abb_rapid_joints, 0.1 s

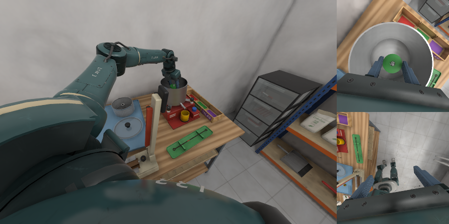R joints 157 34 -121 89 -39 105 -134, 370 -193 1387, 0 0 -100, 0 -100 0, 110. L joints 101 46 -120 51 -70 58 0, 640 454 1044, 34 0 -94, -1 -100 0, 51. Torso joints 488. Base. Head 39 43. Camera 94 53 1421, 57 47 -68, 63 -77 0
T_ROB_R: MoveAbsJ [157.2,34.5,-121.2,89.3,-38.5,104.8,-133.9], vmax, fine, tool0;
T_ROB_R: g_MoveTo 110.0;
T_ROB_L: MoveAbsJ [100.7,46.2,-119.6,51.2,-70.3,58.4,0.2], vmax, fine, tool0;
T_ROB_L: g_MoveTo 50.5;
Set_torso [487.7];
Set_base [0.0,0.0,0.0];
Set_head [39.4,42.8];

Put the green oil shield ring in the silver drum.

T_ROB_R: MoveAbsJ [157.1,34.4,-121.2,89.2,-38.5,104.8,-133.9], vmax, fine, tool0;
T_ROB_L: MoveAbsJ [100.0,46.1,-119.5,50.9,-70.2,57.8,0.0], vmax, fine, tool0;
T_ROB_L: g_MoveTo 41.1;
Set_base [-0.2,0.0,0.0];
